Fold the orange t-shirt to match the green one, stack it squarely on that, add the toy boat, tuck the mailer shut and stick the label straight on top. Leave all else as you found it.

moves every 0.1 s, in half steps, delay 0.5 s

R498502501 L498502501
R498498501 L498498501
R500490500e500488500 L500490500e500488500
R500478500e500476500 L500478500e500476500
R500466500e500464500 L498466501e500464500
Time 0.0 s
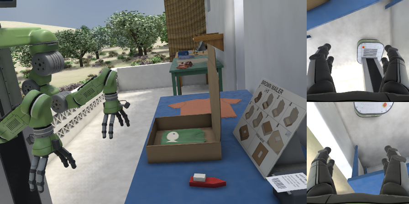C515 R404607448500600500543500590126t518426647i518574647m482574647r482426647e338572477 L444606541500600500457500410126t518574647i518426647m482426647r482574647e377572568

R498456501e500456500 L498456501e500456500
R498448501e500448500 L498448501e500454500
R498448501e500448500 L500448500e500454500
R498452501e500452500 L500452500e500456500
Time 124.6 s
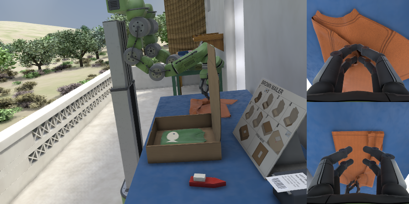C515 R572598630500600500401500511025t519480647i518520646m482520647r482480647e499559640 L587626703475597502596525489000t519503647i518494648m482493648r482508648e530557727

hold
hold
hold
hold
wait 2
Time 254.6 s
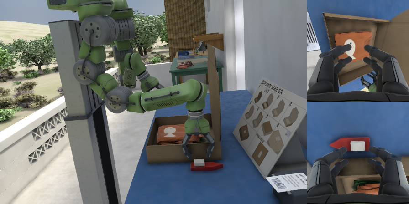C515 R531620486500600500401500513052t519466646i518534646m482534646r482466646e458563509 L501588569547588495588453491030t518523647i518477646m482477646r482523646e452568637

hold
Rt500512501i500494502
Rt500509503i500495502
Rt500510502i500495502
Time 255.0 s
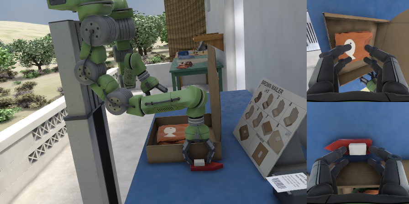C515 R531626486500600500401500513053t519465646i518534646m482534646r482466647e458564509 L501588569547588495588453491030t518523647i518477646m482477646r482523646e452568637

Rt500511501i500495502
Rt499513500i500495502
Rt499514499i500495502
Rt499518496i500493501
Rt500522492i500491500
Rt501523490
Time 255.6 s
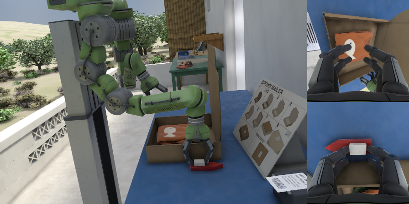C515 R531625486500600500401500514041t519474649i518531648m482534646r482466647e458564509 L501588569547588495588453491030t518523647i518477646m482477646r482523646e452568637

Rt501523489
Rt501523488
hold
hold
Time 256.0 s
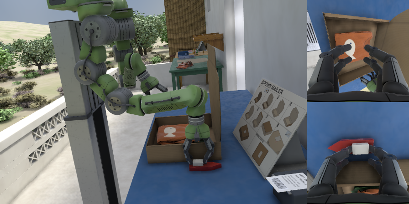C515 R531625486500600500401500514035t518482650i518533651m482534646r482466646e458564509 L501588569547588495588453491030t518523647i518477646m482477646r482523646e452568637

hold
hold
R497500499
R497492499
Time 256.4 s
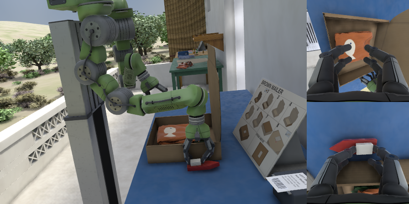C515 R532625486499600500401500513034t519492646i518542651m482534646r482466647e459564509 L501588569547588495588453491030t518523647i518477646m482477646r482523646e452568637

R498484501
R498480501
hold
R500498500
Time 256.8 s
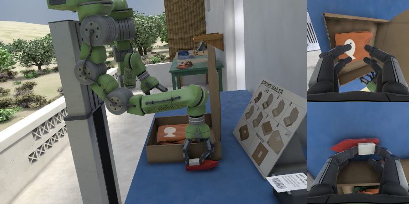C515 R532625486499600500401499514034t519496645i518546651m482534646r482466647e459564509 L501588569547588495588453491030t518523647i518477646m482477646r482523646e452568637

R500502500
hold
hold
hold
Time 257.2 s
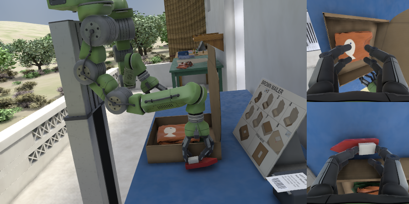C515 R531622486500600500401500513034t519497644i518547652m482534646r482466647e458563509 L501588568547588495588453491030t518523647i518477646m482477646r482523646e452568636

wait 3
R498488501501498502500
R498474501501498506500
R496458500500500509500
R496446502500500511500
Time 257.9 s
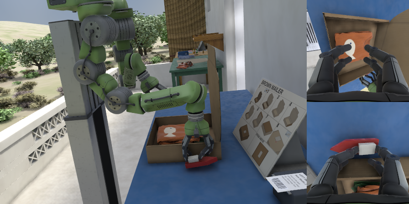C515 R531621486500600500401500514034t519497644i518547652m482534646r482466647e458563509 L501588569547588495588453491030t518523647i518477646m482477646r482523646e452568637

R494442505501500513500
R492444512502500514500
R490452526501498513500
R487462539502498510500
